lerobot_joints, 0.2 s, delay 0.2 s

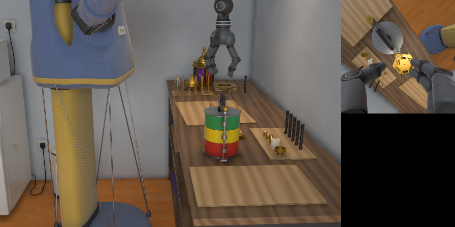R joints 127 46 -120 122 -74 19 12, 647 -259 335, 0 1 -100, -86 50 0, 60, tips 0 -42 177, 15 40 178, -15 41 178. Torso joints 745. Base. Camera 753 -2024 677, -17 94 -29, 98 18 0
{"j1.pos": 126.7, "j2.pos": 45.8, "j3.pos": -120.1, "j4.pos": 121.9, "j5.pos": -74.3, "j6.pos": 19.3, "j7.pos": 12.4, "grip.pos": 39, "thumb_x.pos": 0.0, "thumb_y.pos": -42.1, "thumb_z.pos": 176.6, "index_x.pos": 15.2, "index_y.pos": 40.4, "index_z.pos": 178.1, "middle_x.pos": -15.2, "middle_y.pos": 40.6, "middle_z.pos": 178.1, "t1.pos": 744.9, "forward.pos": 0.0, "left.pos": 0.0, "turn_left.pos": 0.0}

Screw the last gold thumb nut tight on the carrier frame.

{"done": true}
